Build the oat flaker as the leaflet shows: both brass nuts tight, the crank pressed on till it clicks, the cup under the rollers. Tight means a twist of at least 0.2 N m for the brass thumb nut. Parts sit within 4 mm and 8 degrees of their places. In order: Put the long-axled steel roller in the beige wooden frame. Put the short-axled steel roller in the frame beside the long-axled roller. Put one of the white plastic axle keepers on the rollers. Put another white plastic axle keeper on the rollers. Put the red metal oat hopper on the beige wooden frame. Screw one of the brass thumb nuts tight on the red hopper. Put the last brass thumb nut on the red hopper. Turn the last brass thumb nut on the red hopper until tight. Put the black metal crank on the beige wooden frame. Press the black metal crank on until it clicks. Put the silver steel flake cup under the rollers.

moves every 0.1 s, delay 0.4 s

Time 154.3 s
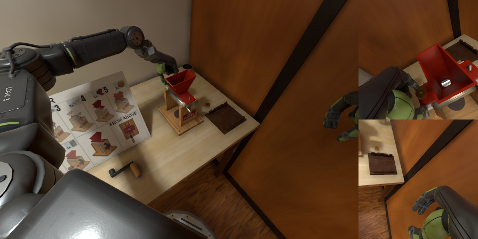C552 R598579307497598482518518597028t515525624i524568625m507569625r490540566l479539559e631537223 L491605386510599487418501442019t514474624i513423626m506457574r490460566l478461559e411552327 E525552

L493500514i500498500e506497503
L492499509t497498500e502498501
Lt492497499e501503500
L496499503t490495499
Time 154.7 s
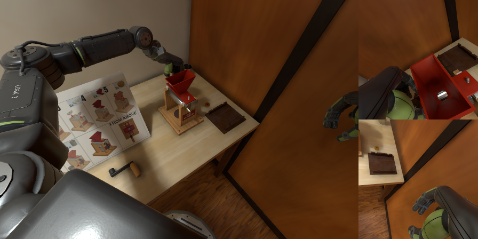C552 R598579308497598482518518597028t515525624i524568625m507569625r490540566l479539559e630537224 L496606389510598485418500443016t518477624i515434625m506457574r490460566l478461559e417553331 E525552

Lt489494499
Lt487493499
L497499503t486492498
L495499507t486491498
